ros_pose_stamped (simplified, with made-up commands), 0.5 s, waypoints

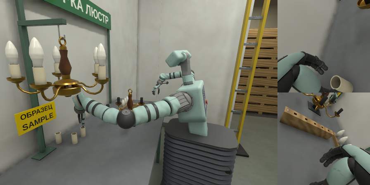R 462 -439 121, 0 0 -100, 50 87 0, 46, tips 13 10 105, 20 68 105, 5 68 106. L 650 422 92, 0 0 -100, -87 50 0, 44, tips 13 -11 104, 20 -67 105, 5 -68 105. Base. Camera -30 991 498, 43 -87 -24, -89 -45 2
right_pose: {position: {x: 0.4622, y: -0.4389, z: 0.1212}, orientation: {x: 0.257, y: 0.967, z: -0.002, w: 0.000}}
right_gripper: {position: 0.0461}
right_thumb: {thumb_x: 0.0125, thumb_y: 0.0098, thumb_z: 0.1046}
right_index: {index_x: 0.0199, index_y: 0.0684, index_z: 0.1053}
right_middle: {middle_x: 0.0054, middle_y: 0.0685, middle_z: 0.1057}
left_pose: {position: {x: 0.6502, y: 0.4225, z: 0.0919}, orientation: {x: 0.501, y: -0.865, z: 0.000, w: 0.002}}
left_gripper: {position: 0.0436}
left_thumb: {thumb_x: 0.0126, thumb_y: -0.0112, thumb_z: 0.1043}
left_index: {index_x: 0.0199, index_y: -0.0672, index_z: 0.1054}
left_middle: {middle_x: 0.0055, middle_y: -0.0676, middle_z: 0.1050}
base: {forward: 0.0000, left: 0.0000, turn_left: 0.000}

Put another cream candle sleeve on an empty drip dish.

right_pose: {position: {x: 0.4621, y: -0.4388, z: 0.1214}, orientation: {x: 0.257, y: 0.967, z: -0.002, w: 0.000}}
right_gripper: {position: 0.0463}
right_thumb: {thumb_x: 0.0122, thumb_y: 0.0090, thumb_z: 0.1046}
right_index: {index_x: 0.0197, index_y: 0.0684, index_z: 0.1053}
left_pose: {position: {x: 0.6496, y: 0.4207, z: 0.0470}, orientation: {x: 0.498, y: -0.867, z: -0.001, w: 0.002}}
left_gripper: {position: 0.0440}
left_thumb: {thumb_x: 0.0127, thumb_y: -0.0111, thumb_z: 0.1042}
left_index: {index_x: 0.0207, index_y: -0.0677, index_z: 0.1052}
left_middle: {middle_x: 0.0055, middle_y: -0.0677, middle_z: 0.1048}
base: {forward: 0.0001, left: -0.0001, turn_left: 0.000}
